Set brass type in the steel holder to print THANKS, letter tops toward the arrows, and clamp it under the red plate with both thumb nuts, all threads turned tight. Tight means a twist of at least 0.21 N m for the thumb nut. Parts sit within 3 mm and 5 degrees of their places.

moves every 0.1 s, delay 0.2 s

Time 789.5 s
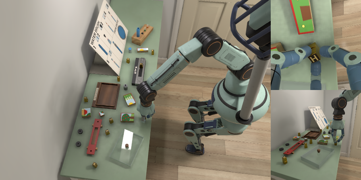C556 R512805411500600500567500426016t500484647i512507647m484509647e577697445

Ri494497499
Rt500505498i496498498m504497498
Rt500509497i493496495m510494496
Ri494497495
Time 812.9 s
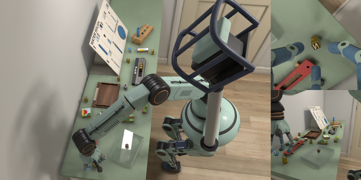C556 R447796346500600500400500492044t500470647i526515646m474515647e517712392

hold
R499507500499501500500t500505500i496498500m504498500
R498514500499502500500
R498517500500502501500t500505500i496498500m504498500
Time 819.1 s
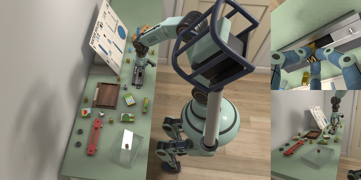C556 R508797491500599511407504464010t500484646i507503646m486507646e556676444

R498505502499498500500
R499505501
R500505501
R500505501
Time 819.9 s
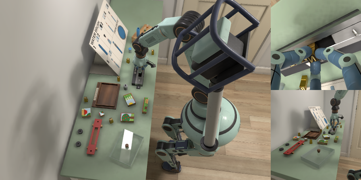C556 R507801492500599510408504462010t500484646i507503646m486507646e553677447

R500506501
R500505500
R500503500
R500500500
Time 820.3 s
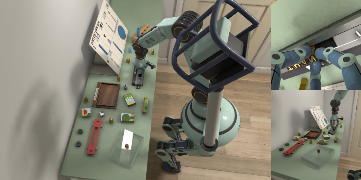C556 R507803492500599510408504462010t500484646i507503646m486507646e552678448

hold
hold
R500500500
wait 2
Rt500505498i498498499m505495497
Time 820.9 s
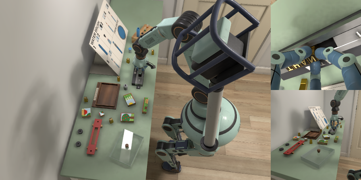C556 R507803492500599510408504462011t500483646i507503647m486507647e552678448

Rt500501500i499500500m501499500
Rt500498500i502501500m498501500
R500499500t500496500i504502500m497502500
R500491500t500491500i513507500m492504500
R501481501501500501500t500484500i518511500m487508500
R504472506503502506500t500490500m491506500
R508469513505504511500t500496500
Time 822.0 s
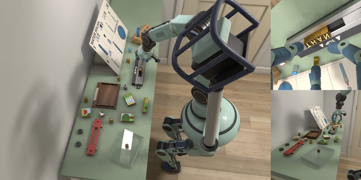C556 R512786502481596522405488470044t500470647i526515646m474515647e567671438

R528499556499513499500
R527507555496512496500
R521513544491510493500
R515516532486507490500
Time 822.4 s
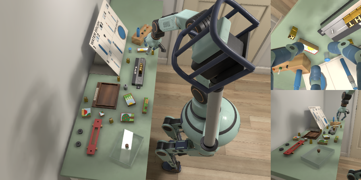C556 R524785525484596524402486488044t500470647i526515646m474515647e564674447

R510518522485505490500
R507519515487504492500
R503517508491502495500
R501514504495502497500
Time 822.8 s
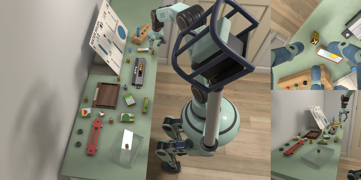C556 R530792535497600505400498498044t500470647i526515646m474515647e558682465

R501508501
hold
R500500500
hold
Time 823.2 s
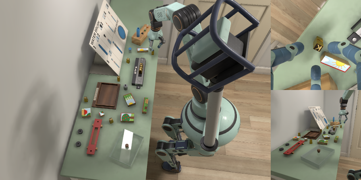C556 R530796536500600500400500500044t500470647i526515646m474515647e556685469

R500502500t500505500i496498500m504497500
R499507500500499500500
R497513500500498500500t500505500i496498500m505497500
R497517500t500505500i496498500m505498500
R498517500500499500500t500505500i496498500m505498500
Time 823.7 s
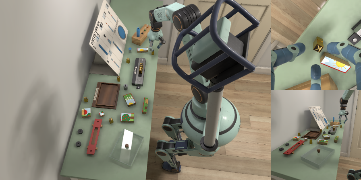C556 R530798536500600500400500499037t500474647i523513646m477513647e555686471

R499513500t500505500i496498500m505498500
R500509499t500505500i496498500m505497500
Rt500505500i496498500m505497500
R500501500t500505500i496498500m505497500
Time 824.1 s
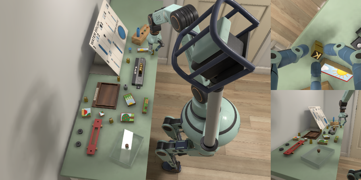C556 R529804536500600500400500497026t500480647i519511646m482511647e554688473

Rt500505500i496498500m505497500
Rt500505500i496497500m503498500
Rt500505500i500500499m501500499
R500500500500499500500t500502499i497499499m505498498
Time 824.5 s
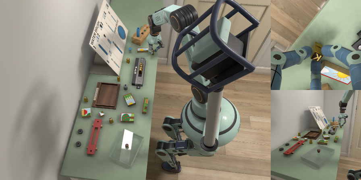C556 R529805536500600500400500497016t500486647i516509647m486508648e554688473

Rt500504497i493496496m509495495
Rt500506496i488494494m513492493
Rt500507496i487494494m513493493
hold
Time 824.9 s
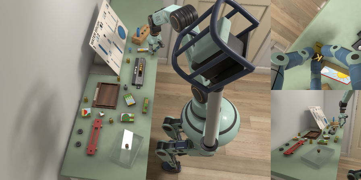C556 R529805536500600500400500496013t500488646i515508646m487507647e554688473

hold
R500490500500501500500m513495494
R500480499501502500500
R499474496505507503500
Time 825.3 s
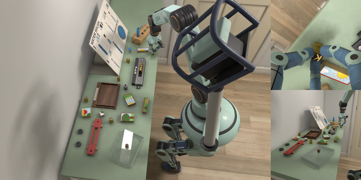C556 R529804536500600500400500497012t500489646i515508646m487506647e554688473

R497472492509514506500
R495474487512517509500
R494478482513518512500
R492481478512521514500
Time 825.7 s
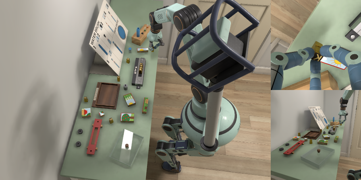C556 R528793534495599510401494511012t500489646i515508646m488506647e559680460

R490483473509524516500
R486486468501529515500
R484488464493533514500
R482491462490535514500
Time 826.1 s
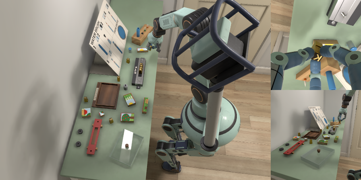C556 R524786524481594530414470540012t500489646i515508646m488506647e565673443

R483495461488536513500i487496494m513496493
R482500459487536512500
R482503460486534510500
R484506466485530503500
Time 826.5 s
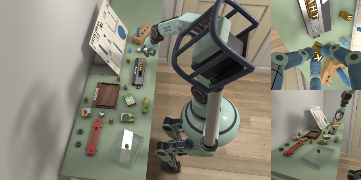C556 R516782507477594527454465582012t500489646i515508646m488506647e570670435

R486509472484525495500
R487511478485520490500
R489514481486518488500
R492518486489516489500
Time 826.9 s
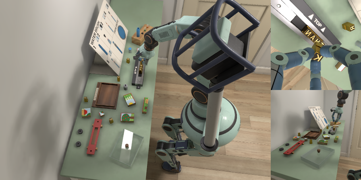C556 R510786493486598515493484598012t500489646i515508646m488507647e566672437

R495521490493513492500
R497519494497508496500
R499514498499503499500
R500508500
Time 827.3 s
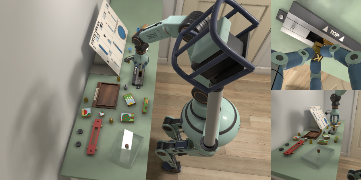C556 R507794487503600503514497599012t500489646i515508646m488507647e556676444

hold
hold
hold
R500501501
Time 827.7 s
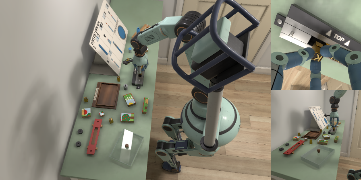C556 R507797487503600502515497599012t500489646i515508646m488507647e555676445

R500502502501500500500
R500503503502500501500
R500504504
R500505503501500500500t500505498i487496494m514496494
R500505502
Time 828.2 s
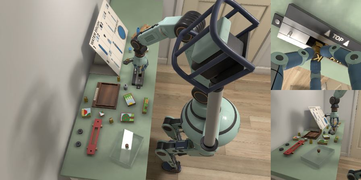C556 R507798488502600504515496599012t500489646i515508646m488507647e554677446

R500505501
R501505500
R500506500
R500506501
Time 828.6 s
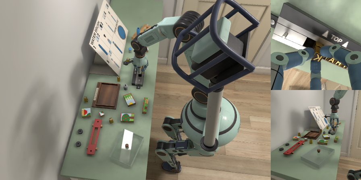C556 R507800489502600505515495599012t500489646i514508646m488507647e553677447

R500506501
R500505501
R500505501
hold
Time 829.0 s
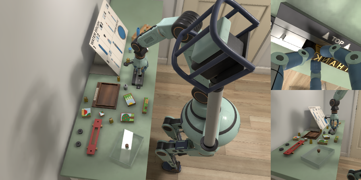C556 R507803489502600505515495599012t500489646i514508646m488507647e551678448

R500500500
hold
hold
Rt500504498i487497494m514496493
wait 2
Ri489497495m512497494
Rt500502499i495499498m505499498
Rt500499500i501500500m499500500
R500499500t500497500i502501500m498501500
R500491500t500495500i504502500m496502500
R499482500500499501500t500488500i508506500m491506499
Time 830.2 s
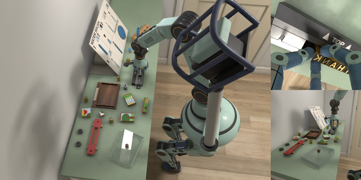C556 R507803489502600505515495599015t500488646i516508646m486507647e551678448

R493474496501495504500i507505500m492505499
R487470491503491508500i503502500m495503499
R480472486506489513500m499501500
R474477483508487516500
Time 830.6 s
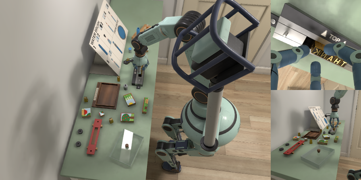C556 R505794488498600506510494599033t500477646i522513646m479512646e558675442

R468482480509485516500i499500500
R463485478510483515500
R457488474508480511500
R452491471506478506500
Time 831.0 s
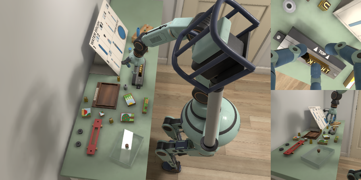C556 R492785481474595516492482598034t500475646i522512646m479512646e566671435

R448494470506476502500
R446497469506475500500
R448501470506476500500
R447504469506476500500
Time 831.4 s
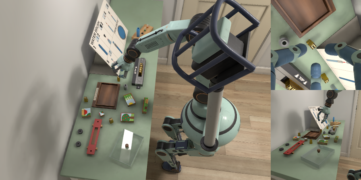C556 R470781469462591515462470588034t500475646i521513646m479512646e558674436

R448507470504476498500
R448511471502477496500
R452516473498479493500
R457519476495481491500
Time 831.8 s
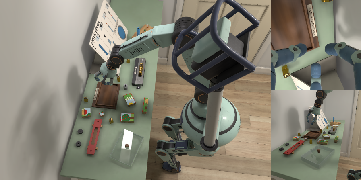C556 R447782456461592508433466566034t500475646i521513646m479512646e542681437

R467522482495485492500
R477524488496489496500
R487520493498493499500
R495515497499496500500
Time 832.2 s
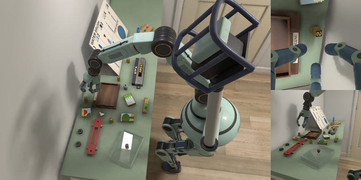C556 R431791446472596494415478548034t500475646i521513646m479512646e524695439

R499508499
hold
hold
R496507499499502500500
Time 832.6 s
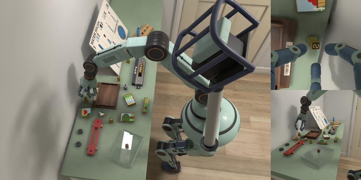C556 R428796445473596491412479544034t500475646i521513646m479512646e522697439

R493514498499504500500
R494517499
R498516500500501500500
R500512500
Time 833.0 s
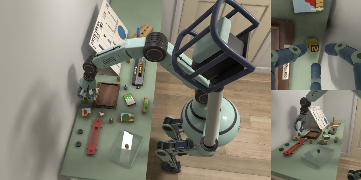C556 R426800444473596491414480547034t500475646i521513646m479512646e519700439

R500509500
hold
hold
hold
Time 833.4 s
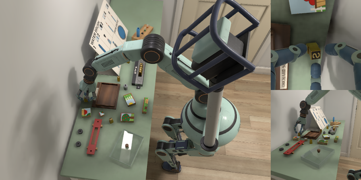C556 R426805444473596491414480547034t500475646i521513646m479512646e517702440

Rt500504500i496498500m504498500
R500500500
Ri496498500m504498500
Rt500504500i496498500m504498500
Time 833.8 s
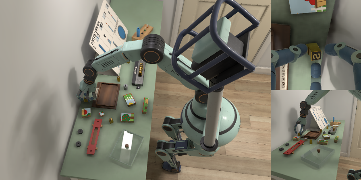C556 R426805444472596491414480547028t500478646i519511646m481511646e517702440

Ri496498500m504498500
Rt500504500i496497500m504498500
Rt500504500i496497500m504497500
Rt500499500i500499500m504497500
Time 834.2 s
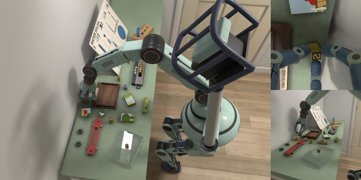C556 R426805444472596491414480547020t500482646i515509647m485509647e517702440

Ri501500500m504497500
Rm505498500
Rm505498500
Ri499499499m501500499
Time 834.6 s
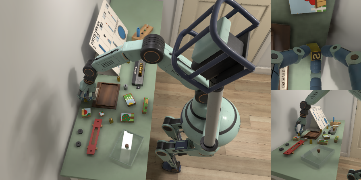C556 R426805444472596491414480547017t500481646i516509647m490506647e517702440

Rt500503499i494497497m504498497
Ri494496497m504498497
hold
Rt500504499i495497498m504497498
